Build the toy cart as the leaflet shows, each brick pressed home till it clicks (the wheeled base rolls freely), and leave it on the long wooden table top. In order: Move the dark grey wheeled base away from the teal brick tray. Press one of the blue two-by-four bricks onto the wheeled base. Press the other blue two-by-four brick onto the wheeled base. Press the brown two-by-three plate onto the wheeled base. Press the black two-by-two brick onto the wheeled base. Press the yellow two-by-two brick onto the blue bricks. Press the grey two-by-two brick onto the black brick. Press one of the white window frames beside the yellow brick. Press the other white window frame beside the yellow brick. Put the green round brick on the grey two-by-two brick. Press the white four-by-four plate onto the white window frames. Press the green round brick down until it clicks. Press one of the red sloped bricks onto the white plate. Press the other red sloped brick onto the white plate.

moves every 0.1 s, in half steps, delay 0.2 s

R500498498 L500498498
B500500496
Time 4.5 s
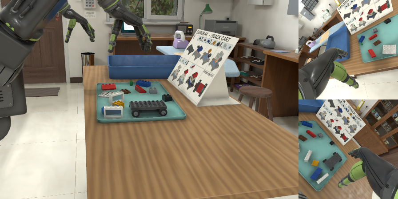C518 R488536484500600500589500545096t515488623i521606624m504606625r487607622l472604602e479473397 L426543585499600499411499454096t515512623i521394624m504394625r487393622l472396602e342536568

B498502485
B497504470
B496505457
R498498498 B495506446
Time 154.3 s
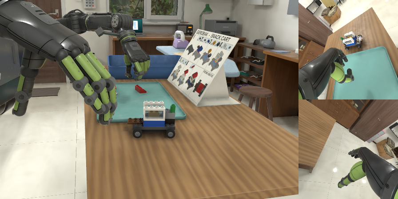C518 R476536338500600500600500495096t515488623i521606624m504606625r487607622l472604602e390525314 L489569506501600501451500587013t517472606i517432608m506456574r490460566l478461559e424524575

L430532603502566502500t500499500m500500501r500500501
L437532594502560502500t501495499i501505499m500500499r500500499
L445532583502554502500t501487495i502512494m500500497r500500497l500500498
L452530570502542502500t500499500i500499500m500500501r500499500l500500501
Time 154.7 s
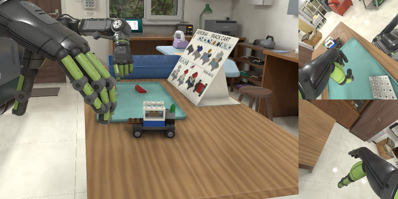C518 R475536338500600500600500495096t515488623i521606624m504606625r487607622l472604602e390525314 L474576529501600500498500600012t517473606i517435608m506456574r490460566l479461559e409529580

L461526558502526502500m500500502r500500501l500500501
L471524543502512502500
L480522531t500503501
L488514518500502502500
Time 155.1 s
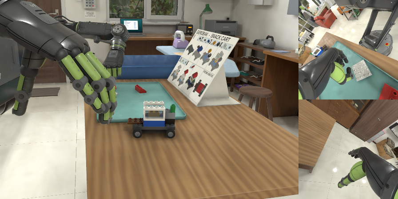C518 R475536338500600500600500495096t515488623i521606624m504606625r487607622l472604602e390525314 L464582543501600500524500597008t517470606i518436607m506457574r490460566l479461560e402530582

L495506507
hold
hold
hold
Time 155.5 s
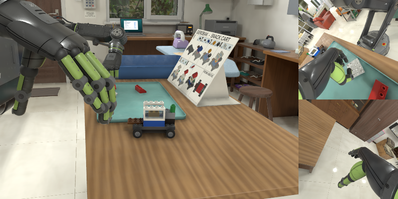C518 R475536338500600500600500495096t515488623i521606624m504606625r487607622l472604602e390525314 L462585547501600500526500597011t517471606i518435607m506456574r490460566l479461560e400531582

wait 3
L502498498
hold
L502500498
hold
hold
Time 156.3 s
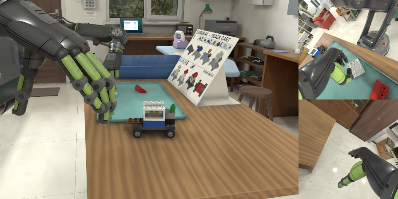C518 R475536338500600500600500495096t515488623i521606624m504606625r487607622l472604602e390525314 L462585546500600500526500597011t517471606i518435607m506456574r490460566l479461560e400531582

hold
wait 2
L500518500
L500538502
L500544502
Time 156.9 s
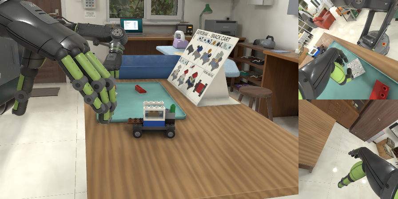C518 R475536338500600500600500495096t515488623i521606624m504606625r487607622l472604602e390525314 L463586546501600500526500597011t517471606i518435607m506456574r490460566l479461560e400531582

L502536500500498500500
L502528500
L500520500
L500510500
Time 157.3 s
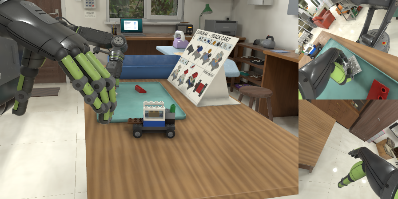C518 R475536338500600500600500495096t515488623i521606624m504606625r487607622l472604602e390525314 L463594546500600500525500597011t517471606i518435607m506456574r490460566l479461560e401531582

hold
Lt500501502
Li500499501
Lt500497502i500504501
Lt500496502
Li500502500
